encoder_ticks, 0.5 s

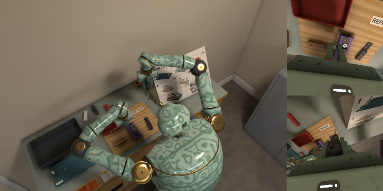R joints 149 17 -104 77 -92 123 -151, 512 -76 249, 0 1 -100, -24 -97 -1, 33. L joints 130 42 -97 121 -105 107 43, 441 151 80, 1 0 -100, -2 -100 0, 13. Torso joints 190. Base. Camera -222 366 1269, 53 -29 -79, -55 -83 -6
3743,2239,863,2921,1003,3445,333,33,3525,2521,940,3419,853,3267,2532,13,190,0,0,2048

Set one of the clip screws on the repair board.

3743,2239,862,2920,1003,3446,332,0,3568,2728,905,3545,828,3313,2431,9,190,0,0,2048
